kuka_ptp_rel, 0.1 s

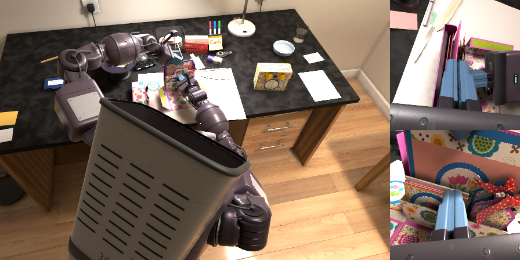R joints 106 -1 -40 56 -148 21 -18, 807 373 826, 48 86 -16, 85 -41 33, 0. L joints -19 117 55 89 -37 35 -46, 822 404 910, 55 -53 -64, -67 -74 5, 1. Torso joints 26. Camera -81 -234 1843, 52 30 -80, 54 -84 4

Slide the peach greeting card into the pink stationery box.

R: GRIP(0.1)
L: PTP_REL {A1 -0.76, A2 0.23, A3 -0.18, A4 -0.04, A5 0.96, A6 -0.73, A7 -1.11}
L: GRIP(0.4)
